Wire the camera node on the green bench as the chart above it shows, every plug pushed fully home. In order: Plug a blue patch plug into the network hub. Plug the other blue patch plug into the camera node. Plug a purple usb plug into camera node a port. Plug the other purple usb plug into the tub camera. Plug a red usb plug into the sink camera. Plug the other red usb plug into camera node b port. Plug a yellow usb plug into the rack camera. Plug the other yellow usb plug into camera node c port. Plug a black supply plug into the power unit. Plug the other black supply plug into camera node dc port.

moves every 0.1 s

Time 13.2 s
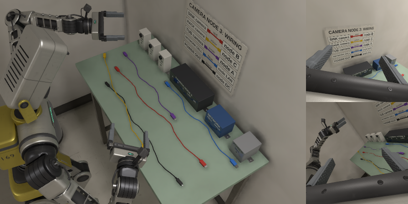C551 R481718394498507600592538500110e458782335 L471697508599507509507522403110e350707529

hold
B500500504
B501500515
B503500529
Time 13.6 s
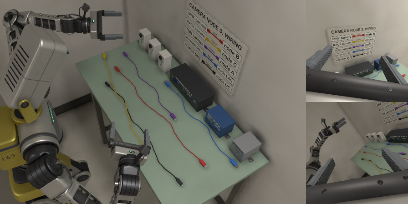C551 R481718397495507600592538502110e459782336 L468697511599507512510522403110e348707528

R500500501 L499500501 B504500543
B504500554
R500500501 L499500501 B505500563
B505501568
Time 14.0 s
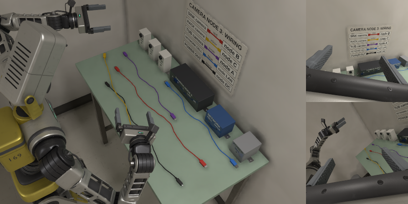C551 R483718416477507597591538518110e471782350 L450697526595507529527522406110e330707523

R500500501 B506501571
B506500571
B505500567
B504500559
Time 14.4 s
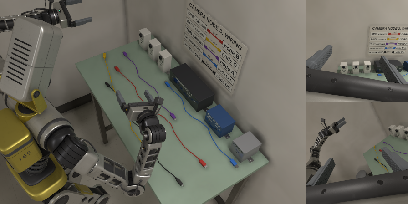C551 R481718436459507591586538535110e482782372 L428697538588507546544522413110e308707510

B504500550
B503500539
R501500499 B502500525
L501500499
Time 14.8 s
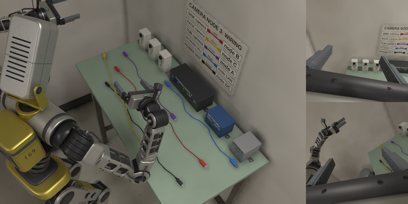C551 R477718449448507585581538545110e487782386 L412697543582507557554522419110e297707501

R501500498 L502500499 B504500494
B512500478
B522500463
L503501502 B529499450
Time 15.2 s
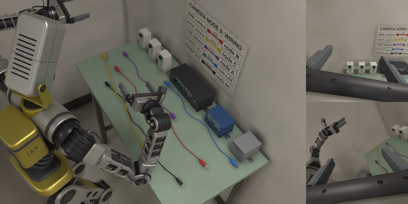C551 R485718446456507589584538539110e489782383 L427697545586507550548522415110e306706510

B534498440
R501500499 B538498433
B539498431
B537498434
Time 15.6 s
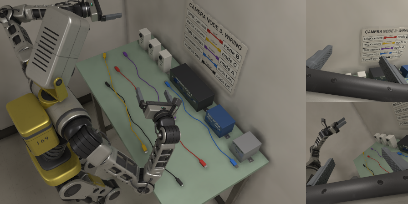C551 R500718438472507596590538523110e493782375 L461697546594507534532522408110e339706535

B533498441
R499500499 B527498452
R499500500 B520499465
B511500480
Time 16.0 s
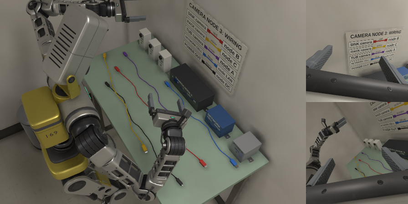C551 R512719429487507599592538509110e495782368 L491697542598507520518522404110e368706550

L497499500
R498499501
hold
hold
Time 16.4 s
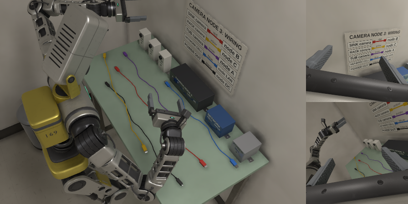C551 R512718429488507599592538508110e495782368 L491697541598507519517522404110e369706551

hold
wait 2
L500501501
L499502504498498500500
L497505509496496501500
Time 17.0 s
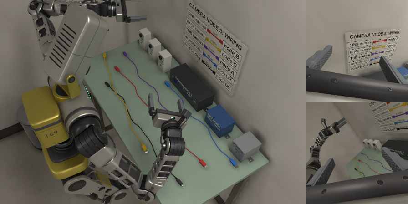C551 R512718429488507599592538508110e495782368 L491697542598507520518521404110e370707551

L495508514494495501500e496506500
L493511518492494501500e494508500
L491515520490492502500e494512501
L490519522488491502500e495514501
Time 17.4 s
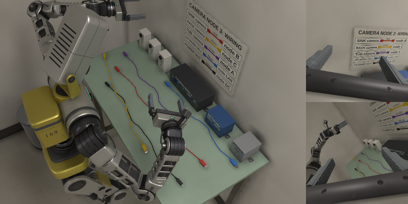C551 R512718429488507599592538508110e495782368 L489701548596511526525512404110e368711551

L490523523487490502500e496515501
L490526522485489503500e497516502
L490531520483489504500e499516502
L491535517482489504500e500519503
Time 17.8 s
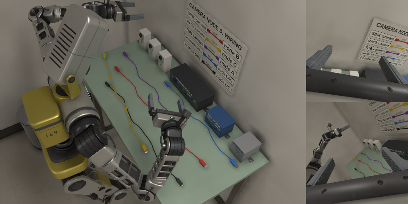C551 R512718429488507599592538508110e495782368 L484714559589524538541489409110e366718552

L492538513482489505500e503520504
L493540508482490506500e506520504
Re500500500 L495541502482490507500e509520504
L497541497482491508500e513519506
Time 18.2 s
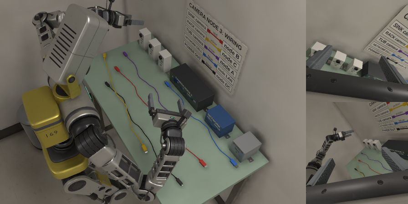C551 R512718429488507599592538508110e495782368 L481728563582539542554472421110e369727553

L499544490482491509500e517519507
L501542486485493510500e521517506
L501536483488494511500e524513506
L501532480489495512500e526509506
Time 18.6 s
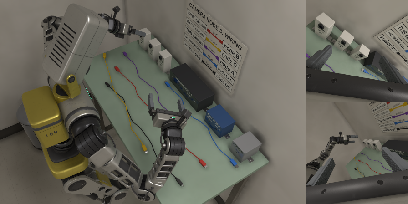C551 R512718429488507599592538508110e495782368 L481748557569562539569463437110e377734556

L500528479492496512500e526506505
L499525480495496512500e524502505
L498521482497496512500e526498504
L496517484499496512500e523496504
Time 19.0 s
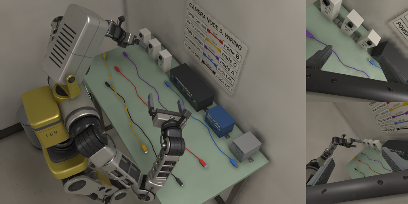C551 R512718429488507599592538508110e495782368 L481759548553576537579471445110e389735558

L495513486501497511500e523494502
L494510489502497510500e521492501
L494507492503497509500e520491500
L494504495504497508500e517491500
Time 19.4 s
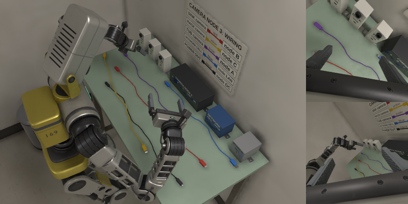C551 R512718429488507599592538508110e495782368 L479764543539582541585485449110e398732559

L494503497505497507500e515491500
L494501499505497506500e512491500
L495500500504498505500e508492500
L496499501503498504500
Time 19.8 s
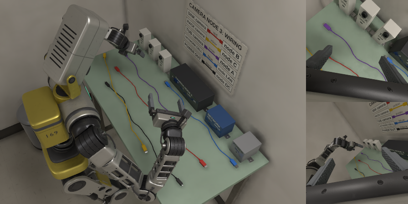C551 R513718429488507599592538508110e495782367 L476764543530582549588497452110e403728559

L497500501
L499500501501499501500
hold
hold
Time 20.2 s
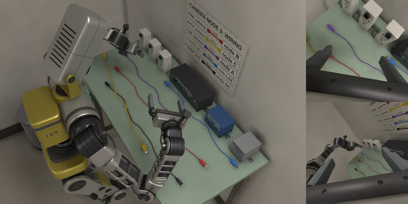C551 R512718429488507599592538508110e495782368 L475764543527582551588500453110e404728559

R502502499499504499500 L501500499
R505504498497508499500 L502501498
R509508496496512498500 L504503496
R513513494494515498500 L507505495500498500500
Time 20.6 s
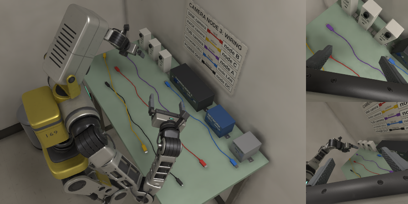C551 R514720428496510599593537500110e493783365 L476764542527582551588500453110e405728559

R517516492493517498500 L509507494500496500500
R519518492494517498500 L510507493500495500500
R519518492494517499500 L510507493500494500500
R519518492493517500500 L510508493501494500500
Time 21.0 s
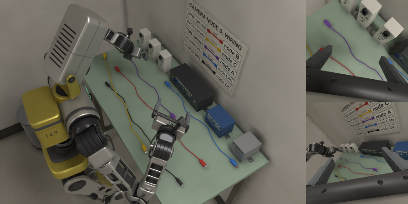C551 R523728425525520595589532469110e488785360 L481768539523582553592500460110e414730558

R520518491493517500500e490504495 L511508493501494500500e520497495
R520519491494517500500 L511507493500494500500e520492494
R519519492494517501500 L510506492500494499500e519491495
R519519492493517501500 L510507492500494499500e517492494
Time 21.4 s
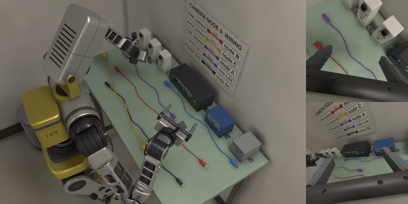C551 R530735421546528584580529447110e483787358 L485771537518581555595500468110e423727555

R519519491493517502500 L510508493500495500500e517490493
R519519492494517502500 L510508494501495500500e519490491
R519518492494517502500 L510507493501494500500e519492491
R519519492494517503500e501499499 L510507493500494500500e518491490
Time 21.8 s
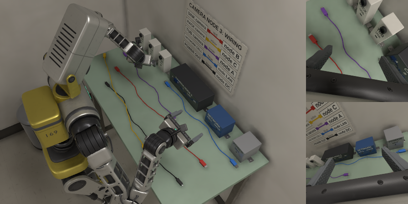C551 R540744417567538564560524424110e480787356 L490774533513581558597500477110e431723551

R519520492494517504500e505500500 L510508493500494500500e517490490
R519519492494517504500e506500503 L510507493500494500500e517492489
R518518492495517504500e506499505 L510507493500494500500e516496490
R518519492495517504500e507500507 L510508493500494500500e515501490
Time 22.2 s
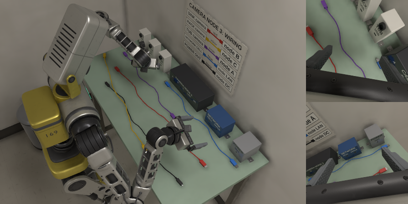C551 R547752414577546544540520410110e483787357 L494777530508581559599500486110e439720547

R519519492495517505500e509497504 L510508493500494500500e515499489
R519520493496517505500e513489495 L510508493500494500500e515496488
R518520493496517505500e520475479 L510508493501494499500e515499488
R518520493497516506500e527461470 L510508494501495499500
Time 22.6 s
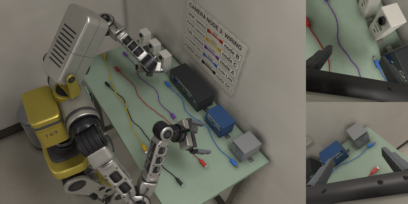C551 R556762411582555517510515402110e489781354 L499781527502580560600500496110e446720541

R518519493497516506500e528458477 L510508494500495500500
R518520493498517506500e525466491 L510508494500494500500
R518521493498517506500e522476502 L510509494500494500500
R517521493498517507500e519484510 L509509493500494500500
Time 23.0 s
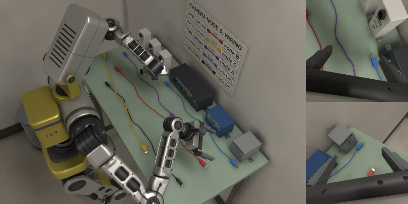C551 R565771408578562493483511402110e500766349 L503785524497580560600500505110e451723536

R517521494499517507500e516490515 L509508494500494500500
R517521495500516507500e514494518 L510509494500494500500
R516522495500516507500e513496519 L510510494501494500500
R516522496500517507500e514494519 L509510494501495500500
